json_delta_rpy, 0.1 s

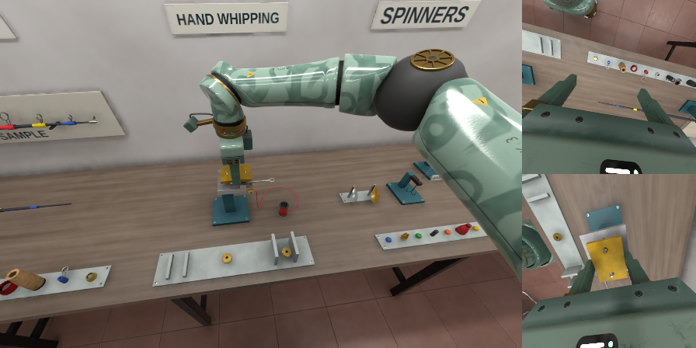R 545 2 170, 0 0 -100, 100 -1 0, 53. L 374 431 283, 0 0 -100, 0 100 0, 110. Base. Head -8 45. Camera 176 -11 525, 70 -10 -71, -14 -99 0

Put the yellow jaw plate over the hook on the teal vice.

{"right": {"position": {"x": 0.0, "y": 0.0, "z": -1.9}, "grip": 0.39}}
